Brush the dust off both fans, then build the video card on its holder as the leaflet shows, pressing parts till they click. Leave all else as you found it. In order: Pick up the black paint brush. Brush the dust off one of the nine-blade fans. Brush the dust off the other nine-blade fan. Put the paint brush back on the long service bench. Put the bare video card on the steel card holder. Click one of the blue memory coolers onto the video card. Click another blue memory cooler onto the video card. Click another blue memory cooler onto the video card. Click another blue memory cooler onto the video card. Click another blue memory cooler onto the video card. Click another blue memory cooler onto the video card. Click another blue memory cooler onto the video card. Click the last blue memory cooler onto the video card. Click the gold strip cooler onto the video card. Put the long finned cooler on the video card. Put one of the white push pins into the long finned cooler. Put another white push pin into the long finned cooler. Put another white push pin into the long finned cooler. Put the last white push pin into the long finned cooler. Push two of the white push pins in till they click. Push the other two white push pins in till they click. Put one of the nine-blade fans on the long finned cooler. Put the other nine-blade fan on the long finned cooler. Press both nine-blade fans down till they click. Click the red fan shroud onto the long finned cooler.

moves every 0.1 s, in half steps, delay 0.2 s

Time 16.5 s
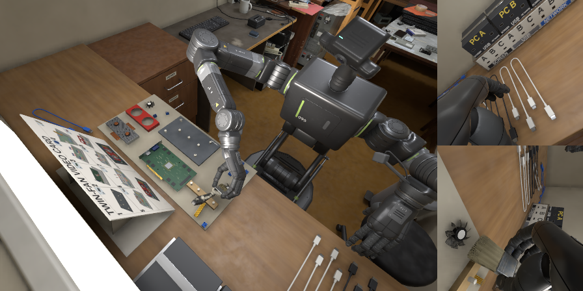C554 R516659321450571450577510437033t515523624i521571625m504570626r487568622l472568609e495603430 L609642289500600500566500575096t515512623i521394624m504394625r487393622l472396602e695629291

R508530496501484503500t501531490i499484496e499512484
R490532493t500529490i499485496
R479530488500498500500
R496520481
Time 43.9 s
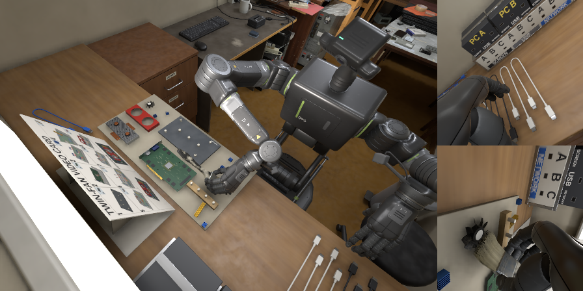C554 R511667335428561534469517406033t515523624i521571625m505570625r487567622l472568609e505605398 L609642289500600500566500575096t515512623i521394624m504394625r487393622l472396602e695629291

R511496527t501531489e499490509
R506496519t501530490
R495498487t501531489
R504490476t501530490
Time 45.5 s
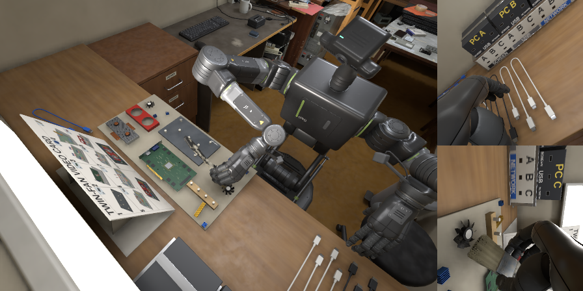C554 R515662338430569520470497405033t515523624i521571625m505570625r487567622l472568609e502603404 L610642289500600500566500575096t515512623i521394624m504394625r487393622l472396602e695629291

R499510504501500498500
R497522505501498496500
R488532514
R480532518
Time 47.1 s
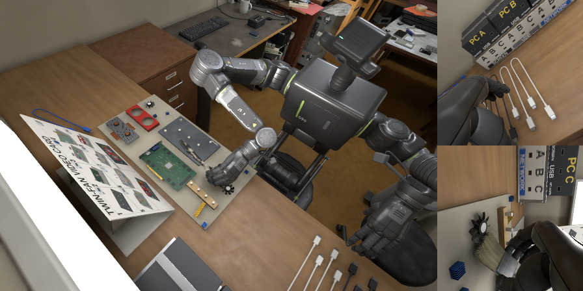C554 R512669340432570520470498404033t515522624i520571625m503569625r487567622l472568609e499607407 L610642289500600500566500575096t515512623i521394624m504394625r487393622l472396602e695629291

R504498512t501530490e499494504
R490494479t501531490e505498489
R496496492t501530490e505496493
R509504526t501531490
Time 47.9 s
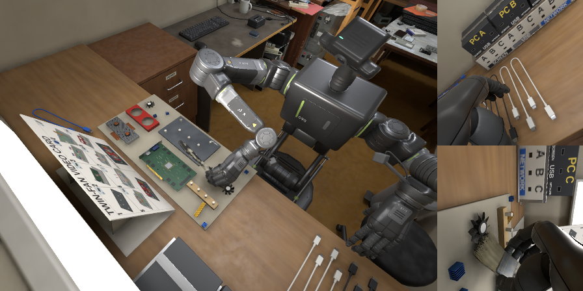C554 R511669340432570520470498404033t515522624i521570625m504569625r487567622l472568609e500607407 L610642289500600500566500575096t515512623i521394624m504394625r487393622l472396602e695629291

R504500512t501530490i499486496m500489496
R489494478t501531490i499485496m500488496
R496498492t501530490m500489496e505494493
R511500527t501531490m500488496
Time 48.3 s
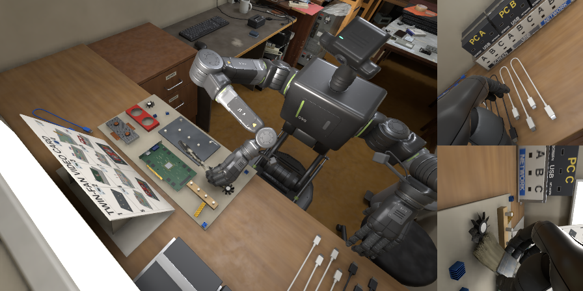C554 R511669339432570520470498405033t515522624i521571625m504570625r487567622l472568609e499607407 L610642289500600500566500575096t515512623i521394624m504394625r487393622l472396602e695629291

R504498512t501530490m500489496
R490496479t501533489i500484496m500488496
R496498492t501532489
R510502528t501531490i500485496
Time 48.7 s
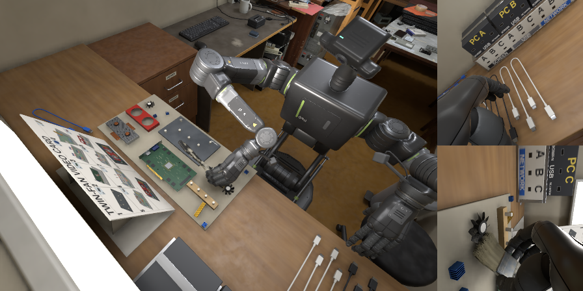C554 R511669339432570520470498405033t515522624i521571625m504570625r487567622l472568609e500607407 L610642289500600500566500575096t515512623i521394624m504394625r487393622l472396602e695629291

R506498519t501530490m501489496
R495492487t501531490m501488496
R505482479t501535487i499482495m501487495
R522472493t500529491i499486497m500489496
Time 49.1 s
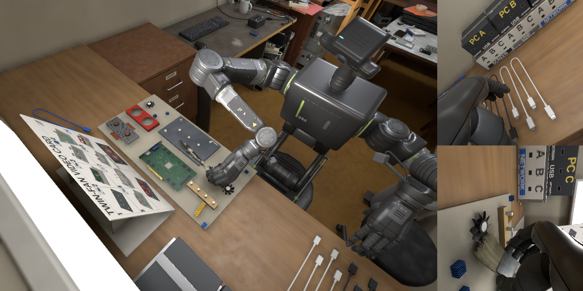C554 R511668340432570520470498405033t515522624i521571625m504570625r487567622l472568609e499607407 L610642289500600500566500575096t515512623i521394624m504394625r487393622l472396602e695629291

R526466498503506499500e519472479
R518468495507516497500e523474470
R515478479513536492500i500485496m501489496e538488438
R518492466519552486500e559484414
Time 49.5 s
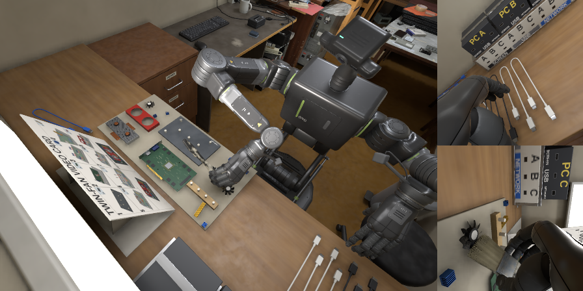C554 R514664337433570523468500405033t515523624i521571625m503570625r487567622l472568609e502605404 L610642289500600500566500575096t515512623i521394624m504394625r487393622l472396602e695629291

R519496465519552486500t501531490i500484496m501488496e560486420
R519496476514542490500t501535487i500482495m500487495
R511500491507524493500t501534488i499483495
Rt500529491i499486496m500489496
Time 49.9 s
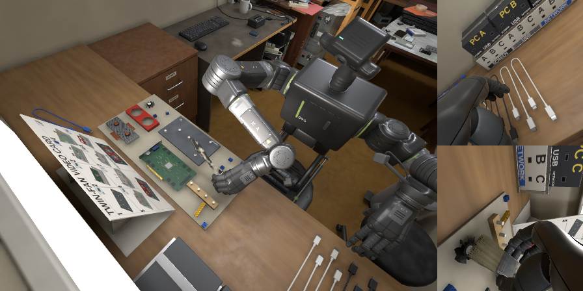C554 R519662332450571550440514421033t515522624i521571625m504570625r487567622l472568609e512601390 L610642288500600500566500575096t515512623i521394624m504394625r487393622l472396602e695629291

hold
Rm501489496
hold
R499504502501500503500
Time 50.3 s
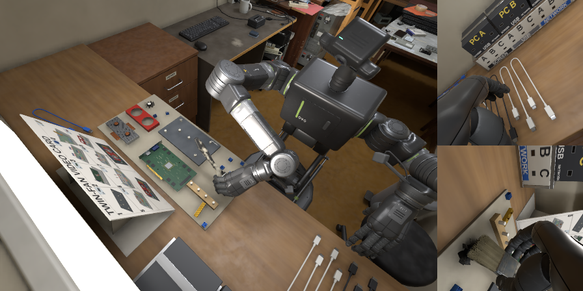C554 R520662331456571555435517426033t515522624i520571625m503569625r487567622l472568609e514602386 L609642289500600500566500575096t515512623i521394624m504394625r487393622l472396602e695629291

R497516501503500507500
R497526508505502506500
R497530522
R488526518
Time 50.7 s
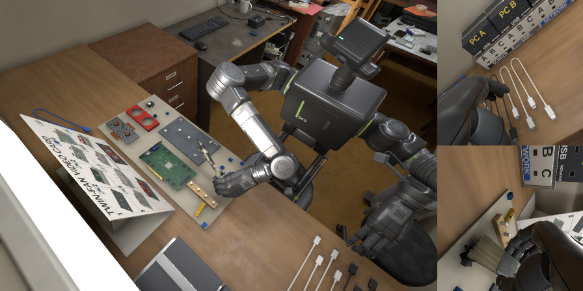C554 R519664331454569556435516426033t515522624i520571625m504570625r487567622l472568609e515603385 L610642289500600500566500575096t515512623i521394624m504394625r487393622l472396602e695629291

R473516496
R481504492
R513496516
R520496521t502534488i500484495m500488495
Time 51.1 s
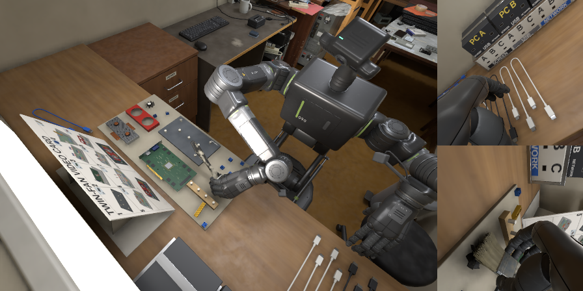C554 R517669333454568557434517427033t515522624i521570625m504569625r487567622l472568609e513606385 L610642289500600500566500575096t515512623i521394624m504394625r487393622l472396602e695629291

R492498494t501530491i500486497m500489496e504496498
R483500486t502534489i500484496m501488496
R509496511t501530491i500486497m501489496
R516498519t502534488i500484495m501488495
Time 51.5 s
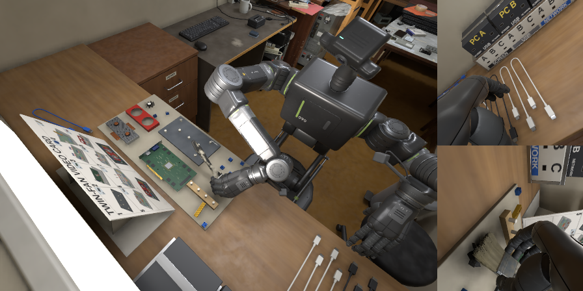C554 R517669332454568557434517427033t515522624i521570625m504569625r487567622l472568609e513606386 L610642289500600500566500575096t515512623i521394624m504394625r487393622l472396602e695629291

R490498493t501529491i499486497m500489496
R482500488t501533488i499484495m500488495
R509498511t501530491i499486497m500489496
R518496520t502534488i500484495m500488495
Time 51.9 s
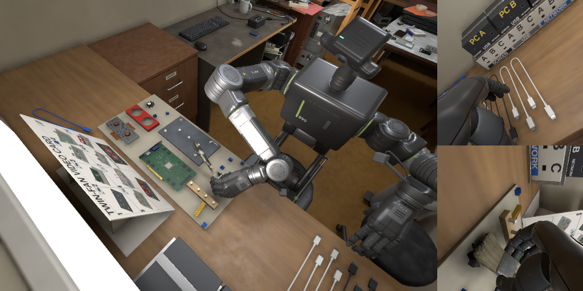C554 R518669333454568557434517427033t515522624i521570625m504570625r487567622l472568609e513606386 L610642289500600500566500575096t515512623i521394624m504394625r487393622l472396602e695629291

R492498494t501530491i500486497m500489496
Rt502533488i500484495m501488495
R508498510t501530490i499486496m501489496
R518496520t502534488i499484495m501488495
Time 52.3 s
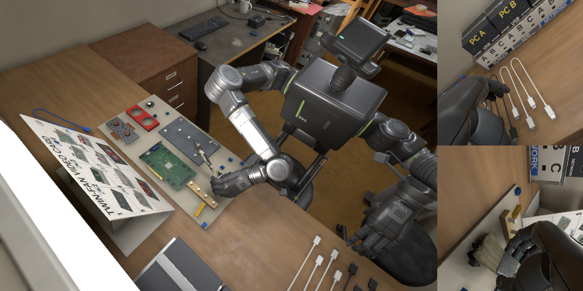C554 R517669332454568557434517427033t515522624i521570625m504570625r487567622l472568609e513606386 L610642289500600500566500575096t515512623i521394624m504394625r487393622l472396602e695629291

R491498496t501530491i499486497m500489496e503494499
Rt502533489i500484496m500488496e506496495
R509498511t501530491i500486497m500489496
R518496520t502534488i500484495m500488495
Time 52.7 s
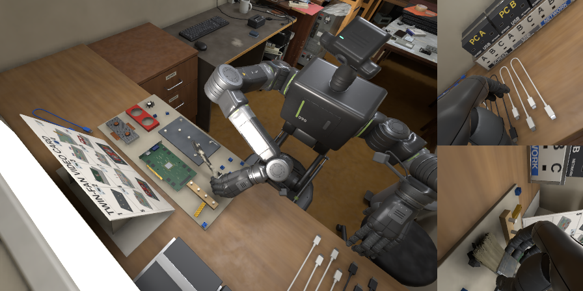C554 R517669333454568557434517427033t515522624i521570625m504570625r487567622l472568609e513606386 L610642289500600500566500575096t515512623i521394624m504394625r487393622l472396602e695629291

R492498494t501530491i499486497m500489496
Rt502533488i499484495m500488495
R509498511t501530490i499486496m500489496
R516496519t502534488i500484495m501488495
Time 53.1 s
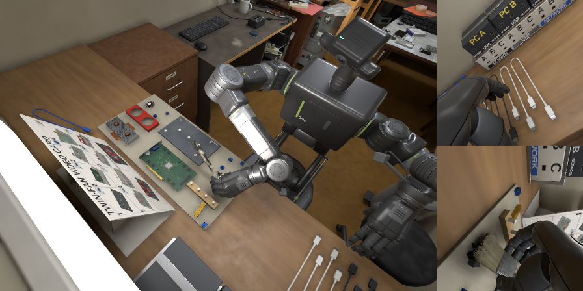C554 R517669332454568557434517427033t515522625i521570625m504570625r487567622l472568609e513605386 L610642289500600500566500575096t515512623i521394624m504394625r487393622l472396602e695629291

R492498494t501529491i500486497m501489496
Rt502533488i500484496m501488496
R508498513t501530490i499486497m500489496
R519496522t502534489i499484496m500488496
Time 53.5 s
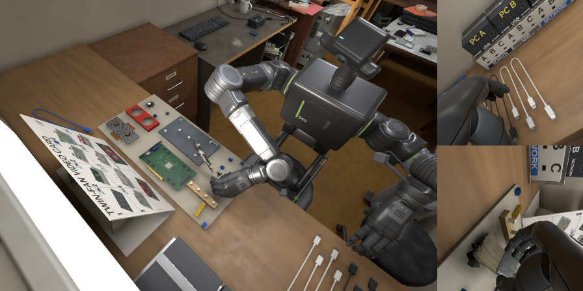C554 R517669332454568557434517427033t515522624i521570625m504570625r487567622l472568609e513606386 L610642289500600500566500575096t515512623i521394624m504394625r487393622l472396602e695629291

R499496502t501529491i499486497m500489496
R486492481t502533488i500483495m500487495
R502480480t501529491i500486497m500489496
R518468491499502502500t502533488i500483495m501488495
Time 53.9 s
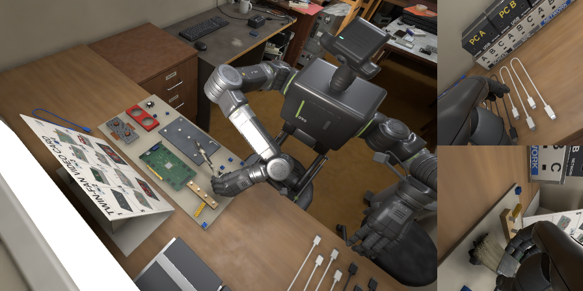C554 R517668333454568557434517427033t515523624i521571625m504570625r487567622l472568609e513606386 L610642289500600500566500575096t515512623i521394624m504394625r487393622l472396602e695629291

R517464504496506502500t501529491i499486497m501489496e518470495
R508472517494514505500e520460499
R504484529492528509500i499486496e527456497 Le502498501
R506494538491538513500e536456491
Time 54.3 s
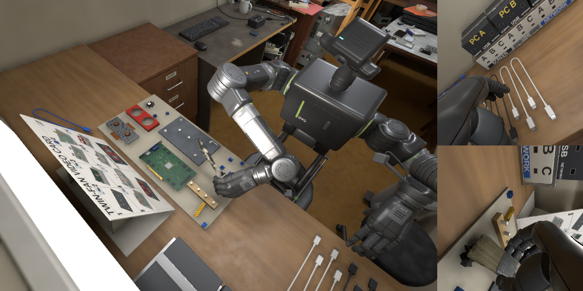C554 R520664331454568557433516428033t515523624i521571625m504570625r487567622l472568609e516603384 L610642289500600500566500575096t515512623i521394624m504394625r487393622l472396602e695629291

R507498543490544515500t501531490i500484496m500488496e538462487
R506498541491540516500t502535487i500482495m500487495e527478489
R504498532494532513500t503539484i500480494r501495499e520490489
R502496521497520508500t503541483m501486494e516492491
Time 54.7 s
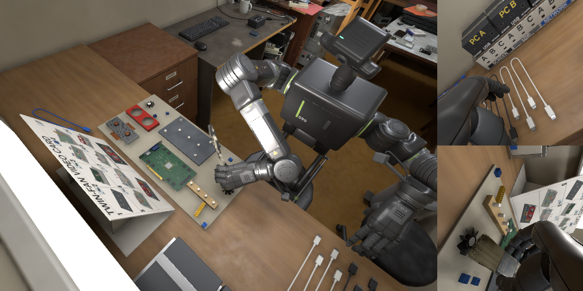C554 R521662339464569563415504448033t515523624i521571625m504570625r487567622l472568609e522594383 L610642289500600500566500575096t515512623i521394624m504394625r487393622l472396602e695629291

Rt502534488i499483495m501487495r500496499
R501498506t501529491i499485496m500489496
R501498503500502500500
hold
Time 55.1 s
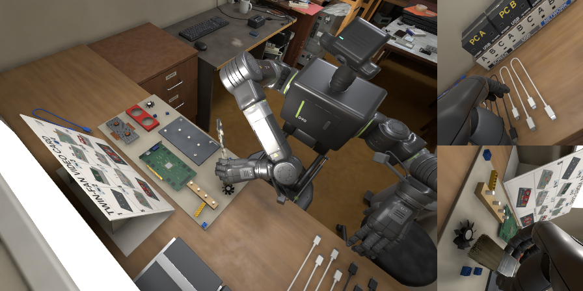C554 R522662342469568566409498459032t515523624i521571625m505570625r487567622l472568609e525592382 L610642289500600500566500575096t515512623i521394624m504394625r487393622l472396602e695629291

hold
R499510504500498500500
R500522507499496497500
R502532518
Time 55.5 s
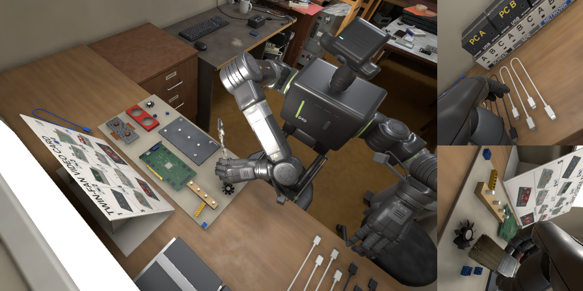C554 R522662342469568566409498459033t515522624i521571625m504570625r487567622l472568609e525592382 L610642289500600500566500575096t515512623i521394624m504394625r487393622l472396602e695629291

R501530527
R481518516
R468504500
R496500502
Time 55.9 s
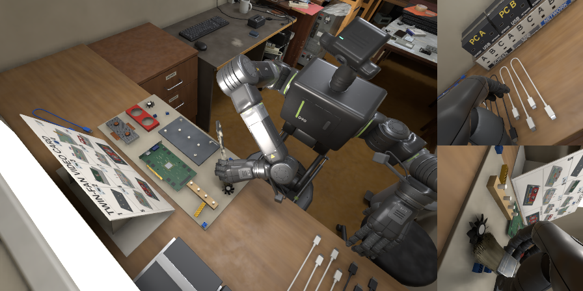C554 R522668346469569566409499458033t515522624i521571625m504570625r487567622l472568609e522595382 L610642289500600500566500575096t515512623i521394624m504394625r487393622l472396602e695629291

R530502513
R511498505t500530490m501489496e509496494
R476494493t501532489m501488496r501496499
R488496499t501530490m501489496
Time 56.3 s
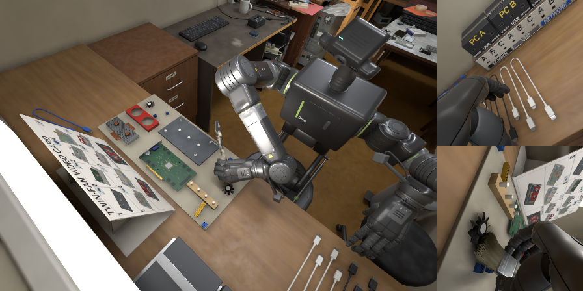C554 R522669346469569566409500458033t515522624i521571625m504570625r487567622l472568609e522596383 L609642289500600500566500575096t515512623i521394624m504394625r487393622l472396602e695629291

R523504513i499486496
R510500507
R476494493
R490496500
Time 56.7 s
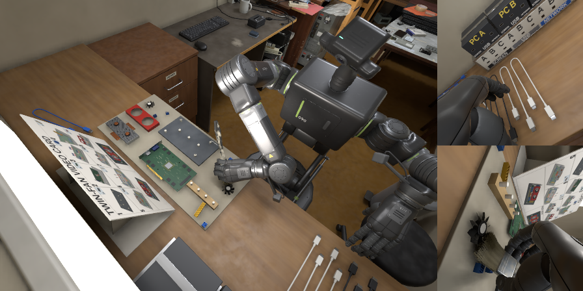C554 R521669346469569566409500458033t515523624i521571625m504570625r487567622l472568609e522595383 L609642289500600500566500575096t515512623i521394624m504394625r487393622l472396602e695629291

R523502513
R510500507
R477496491t501531489i500485496
R489498498t501530490e502496501
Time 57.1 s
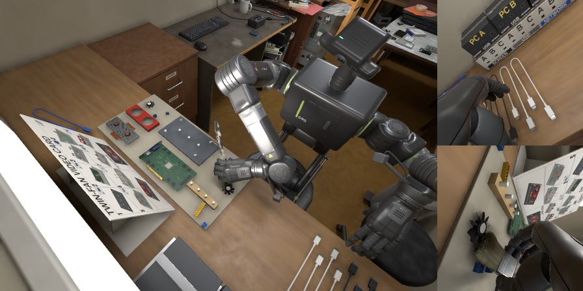C554 R521669346469569566409500458033t515523624i520571625m504570625r487567622l472568609e521595383 L609642289500600500566500575096t515512623i521394624m504394625r487393622l472396602e695629291

R524502511i500486497
R510498507
R476494493t501531489i499485496
R488496499t501530490
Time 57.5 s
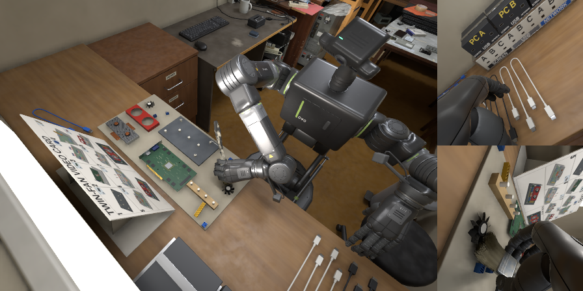C554 R522669346469569566409500458033t515523624i521571625m504570625r487567622l472568609e522595383 L609642289500600500566500575096t515512623i521394624m504394625r487393622l472396602e695629291

R523502513t501529491
R510500507
R476494493t501531490m500488496
R491496499t501530490
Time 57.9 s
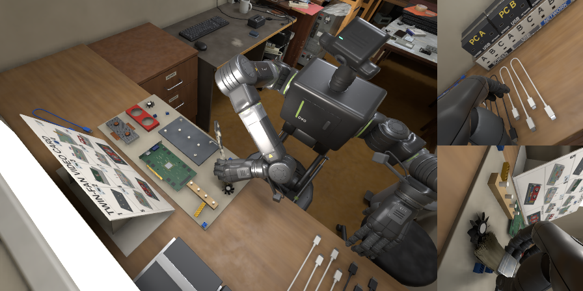C554 R521669346469569566409500458033t515523624i520571625m504570625r487567622l472568609e522595383 L609642289500600500566500575096t515512623i521394624m504394625r487393622l472396602e695629291

R524502511i500486497m500489496
R511500505
R476494493t501531489i500484496m501488495e498498503
R490498500t501530490i500485496m501488496e502496501
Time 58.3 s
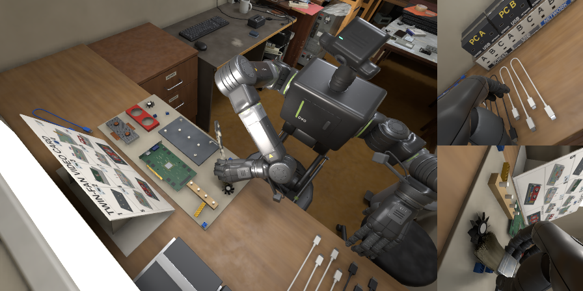C554 R521669346469569566409500458033t515523624i520571625m504570625r487567622l472568609e521596383 L609642289500600500566500575096t515512623i521394624m504394625r487393622l472396602e695629291

R524502514t501529491m500489496
R516500509
R483492493t501531490i499484496m500488496
R485482483t501530490i499485496
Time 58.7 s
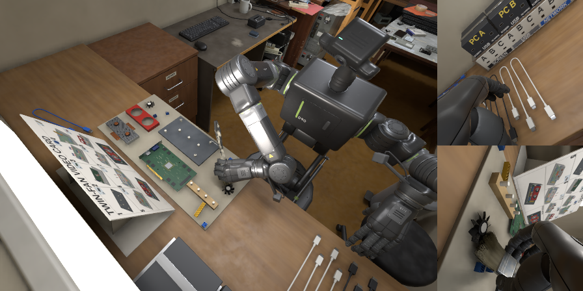C554 R522669347469569566409500458033t515523624i521571625m504570625r487567622l472568609e522595383 L609642289500600500566500575096t515512623i521394624m504394625r487393622l472396602e695629291

R508472481
R518466488t501529491
R509464497497500501500
R499458502494500498500
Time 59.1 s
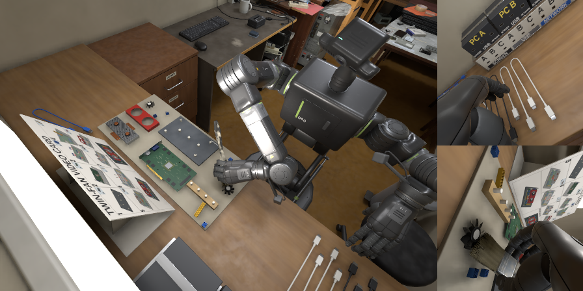C554 R521665343469569566409500458033t515523624i520571625m504570625r487567622l472568609e523595382 L609642289500600500566500575096t515512623i521394624m504394625r487393622l472396602e695629291

R490454500487500494500
R481460496471500485500e473472550
R470472494456500479500
R462482491447500475500
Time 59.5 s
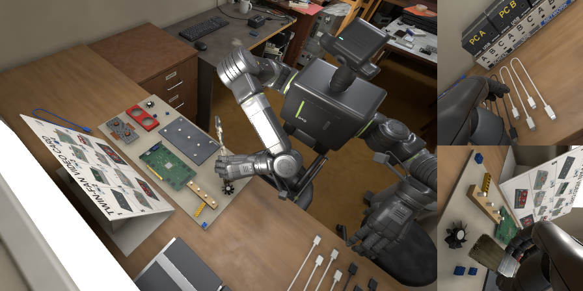C554 R521657342471574561409499458033t515523624i520571625m504570625r487567622l472568609e522590386 L610642289500600500566500575096t515512623i521394624m504394625r487393622l472396602e695629291

R458490490440500474500
R458494490440500474500
R461496493443500473500t501531489
R469496496454500478500t500529491e456526579
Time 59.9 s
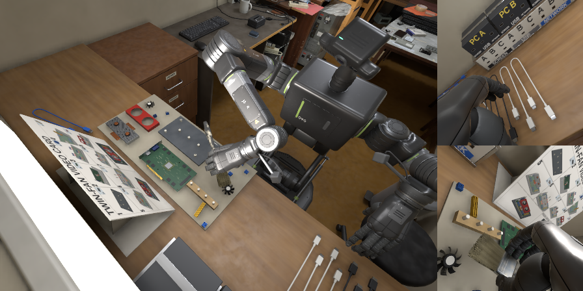C554 R514655339486595529409499458033t515523624i520571625m504570625r487567622l472568609e511589402 L609642289500600500566500575096t515512623i521394624m504394625r487393622l472396602e695629291

R480498498469500486500e473518554
R491498499483500493500
R497498501
hold
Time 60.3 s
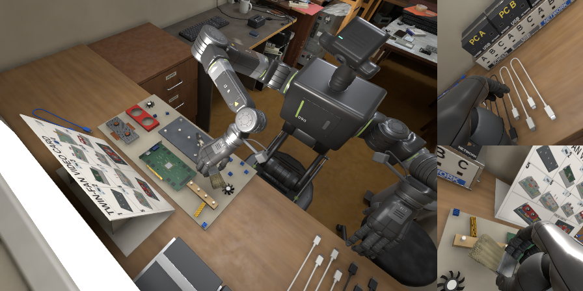C554 R509655336498600503409500458033t515523624i520571625m504570625r487567622l472568609e501593418 L609642289500600500566500575096t515512623i521394624m504394625r487393622l472396602e695629291

hold
hold
R502482501502494501500
R501468498506486502500
R503468492514468507500
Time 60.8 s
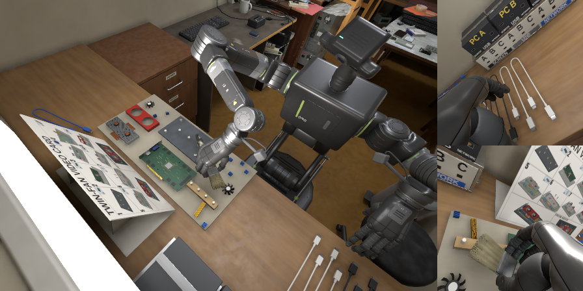C554 R509655336500600500409500458033t515522624i520571625m504570625r487567622l472568609e501594419 L610642289500600500566500575096t515512623i521394624m504394625r487393622l472396602e695629291

R508480488524450511500
R510492485526440515500e508492488
R510500485525436520500t500532489i500485496e508492488
R510504485523434523500t501535487i500483495m501487495
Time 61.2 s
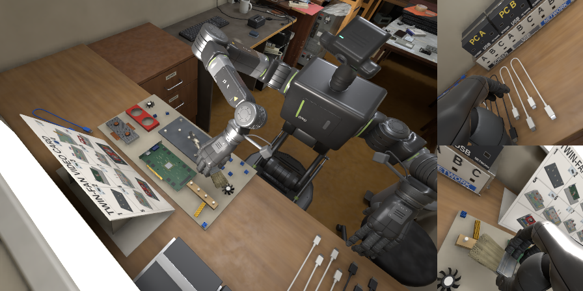C554 R509651335495599509420501441033t515522624i520571625m504570625r487567622l472568609e502593419 L610642289500600500566500575096t515512623i521394624m504394625r487393622l472396602e695629291

R511504488521432526500t502539484i500480494m501486494r501495499
R512506489517434529500t502541483i500479494m500485494
R512506489514434529500m500485494e498502503
R513506492510434531500e496502509
